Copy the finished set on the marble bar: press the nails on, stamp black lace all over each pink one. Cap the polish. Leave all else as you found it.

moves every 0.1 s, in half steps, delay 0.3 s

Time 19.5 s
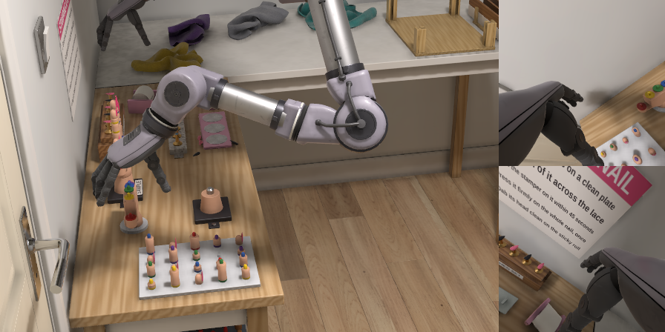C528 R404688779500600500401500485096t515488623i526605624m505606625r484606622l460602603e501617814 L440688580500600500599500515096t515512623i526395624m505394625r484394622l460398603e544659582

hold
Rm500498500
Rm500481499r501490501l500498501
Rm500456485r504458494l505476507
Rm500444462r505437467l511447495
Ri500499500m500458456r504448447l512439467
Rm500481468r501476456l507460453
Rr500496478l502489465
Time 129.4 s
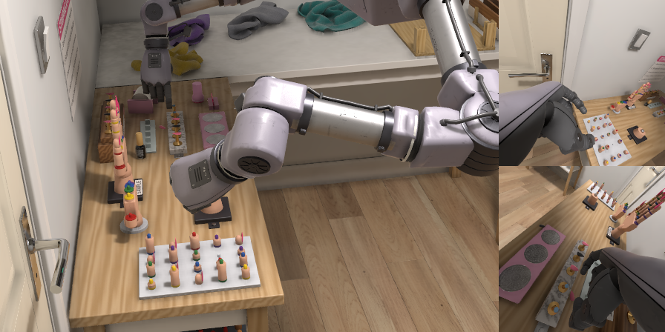C528 R432716750498596529505529404029t516518609i524580613m505544574r489540566l473538559e505640756 L479659534506569572599485507023t515480625i523427625m505457574r489460566l473462559e581632514

R493528511i500505504
hold
Rt500499500
hold
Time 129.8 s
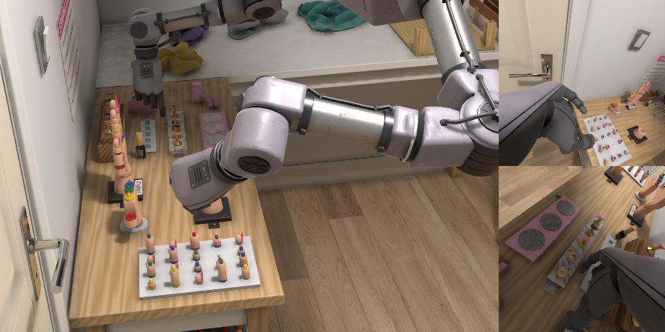C528 R425724761493588548512548413049t515503624i524589625m505544574r489540566l473538559e497648743 L479659533506569572599485507023t515480625i523427625m505457574r489460566l473462559e581632514

hold
hold
hold
hold
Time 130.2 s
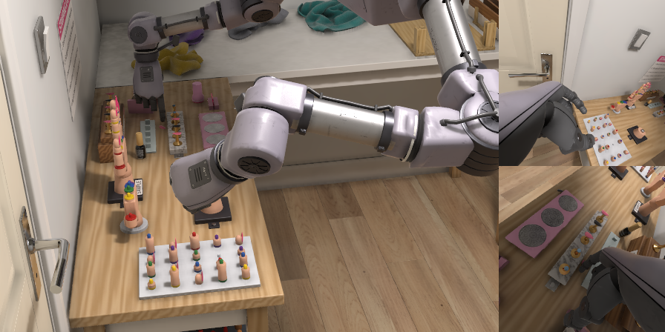C528 R425725761492587549513550414052t515501625i525592626m505544574r489540566l473538559e497649742 L479659534506569572599485507023t515480625i523427625m505457574r489460566l473462559e581632514

hold
R500510500
R501518497
R499514487
R499506478
R496502472
R497502471502500499500
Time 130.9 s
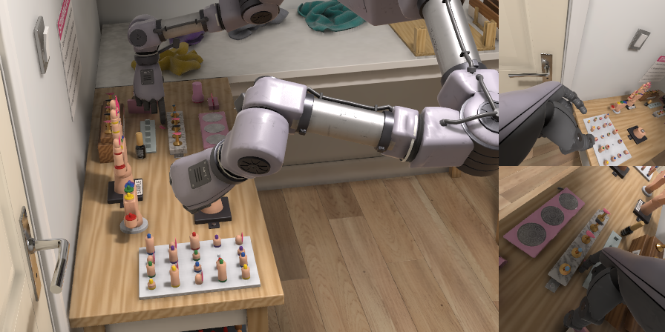C528 R425728761493587549513550414052t515501625i525592626m505544574r489540566l473538559e496650741 L479659534506569572599485507023t515480625i523427625m505457574r489460566l473462559e581632514

R496500472
R498500476i500502500
R498490489i500503499
R500480500
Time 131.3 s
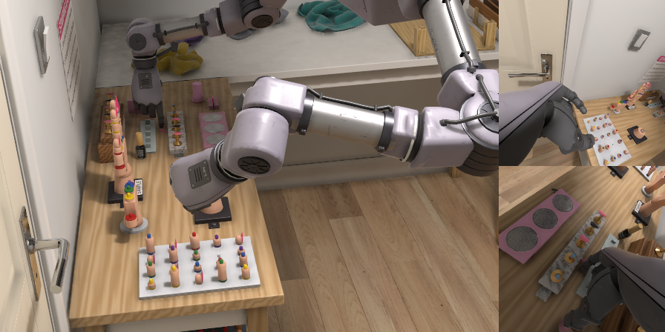C528 R424728755493587550513550414052t515501625i524591626m505544574r489540566l473538559e497652738 L479659534506569572599485507023t515480625i523427625m505457574r489460566l473462559e581632514

R500472504i500501500
R501472502498500501500t500501500i500497500
R500486496491506501500t500504498i499493497
R499504491482516501500t500508493i499491492
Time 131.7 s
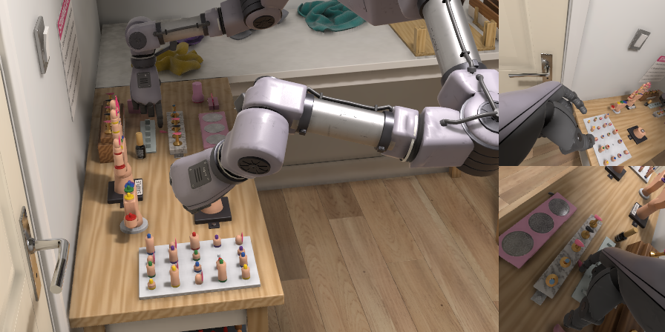C528 R424725754493586550513550415053t515501625i525593625m505544574r489540566l473538559e498652738 L479659534506569572599484507023t515480625i523427625m505457574r489460566l473462559e581632514

R498518480468532505500t500510489i499490488
R503526473455544505500t501510486i500491488
R504532470448552507500t500510490i499491492
R504530470448550507500t500510494i499490496
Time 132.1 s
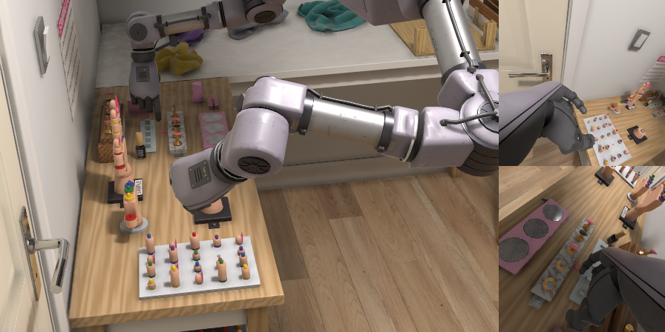C528 R424723752495591542506542410042t515507621i524584620m505544574r489540566l473538559e498650742 L479659534506569572599485507023t515480625i523427625m505457574r489460566l473462559e581632514

R503524477459538505500t500510498i499490499
R502516487474524503500t500506499i499494499
R499508494488514503500t500503500i499495500
Ri500497500
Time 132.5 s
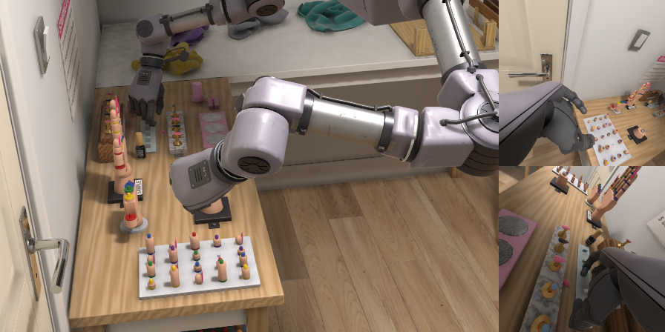C528 R425730744501600509471509405023t515520609i523572610m505544574r489540566l473538559e499647746 L479659534506569572599485507023t515480625i523427625m505457574r489460566l473462559e581632514

R502500499498500501500i500497500
Rt500502500
Rt500504500
Rt500502499i500498499
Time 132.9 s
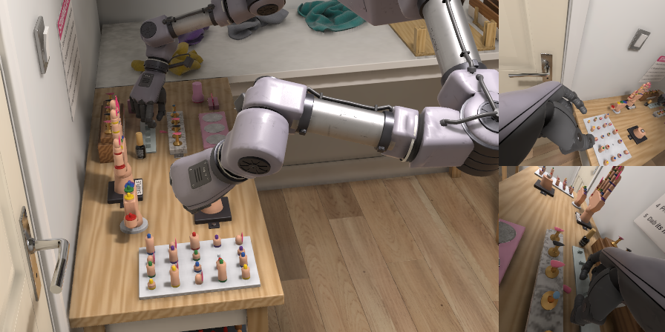C528 R425731743500600500463500407015t515525609i523565610m505544574r489540566l473538559e500647747 L479659534506569572599484507023t515480625i523427625m505457574r489460566l473462559e581632514

Rt500501500i500501500
Ri500499500
Rt500501500i500501500
Rt500501500
hold
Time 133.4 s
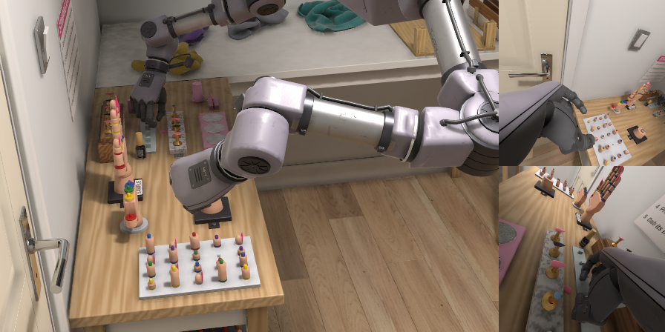C528 R425731743500600500464500407011t515528608i522564609m505544574r489540566l473538559e500647747 L479659534506569572599485507023t515480625i523427625m505457574r489460566l473462559e581632514

hold
R499488503506496499500t500496500i500504500
R500476504514488497500t500492501i501507500
R501468513530468492500t500491501i501510500
R502468520545452490500t500489502i501511503
R502478531555446491500t500489506i501510507
R507492540557446495500t500488510i501510510
